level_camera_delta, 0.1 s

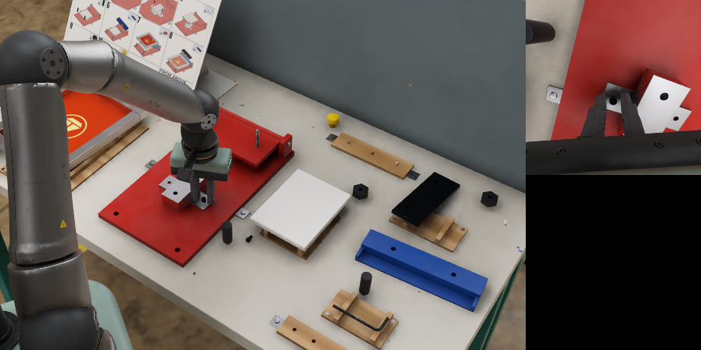R -115 1087 1016, -1 100 0, -98 -1 17, 17. Base. Camera 1121, 0 71 70, 100 0 0

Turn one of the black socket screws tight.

R500500500500477500500 B500500500
